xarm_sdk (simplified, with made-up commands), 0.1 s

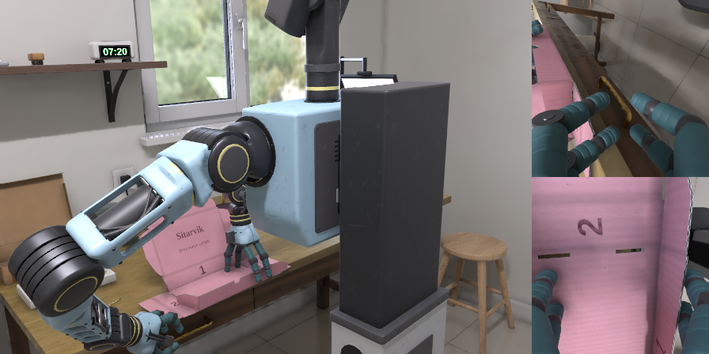R 392 -84 21, -12 0 -99, -99 0 12, 112, tips 19 -68 130, 19 66 131, -19 66 131, -19 -68 130. L 329 202 -20, 29 -78 -55, -20 51 -83, 20, tips 18 18 131, 19 -18 131, -19 -8 127, -19 18 131. Base. Camera -534 674 584, 72 -65 -25, -68 -74 -3
right.set_servo_cartesian([392.4, -84.3, 21.2, 172.9, -0.1, -90.1])
right.set_gripper_position(850)
right.move_thumb(19.1, -68.0, 130.3)
right.move_index(18.6, 66.0, 130.9)
right.move_middle(-18.6, 65.6, 131.3)
right.move_ring(-18.6, -68.0, 130.3)
left.set_servo_cartesian([329.2, 202.4, -19.6, -123.5, -0.6, -159.5])
left.set_gripper_position(150)
left.move_thumb(18.4, 18.0, 131.0)
left.move_index(18.6, -18.0, 131.4)
left.move_middle(-18.6, -8.2, 127.4)
left.move_ring(-18.6, 17.9, 131.2)
base.move(0.0, 0.0, 0.0)

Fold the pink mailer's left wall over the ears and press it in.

right.set_servo_cartesian([390.6, -83.9, 12.9, 170.1, 0.1, -89.4])
right.set_gripper_position(785)
right.move_thumb(18.4, -64.2, 131.9)
right.move_index(18.6, 65.6, 130.9)
right.move_middle(-18.6, 63.8, 131.8)
right.move_ring(-18.6, -63.7, 132.4)
left.set_servo_cartesian([333.5, 197.7, 4.5, -128.5, -0.5, -163.5])
left.set_gripper_position(164)
left.move_thumb(18.4, 19.0, 131.0)
left.move_index(18.6, -19.0, 131.4)
left.move_middle(-18.6, -22.4, 132.0)
left.move_ring(-18.6, 18.9, 131.2)
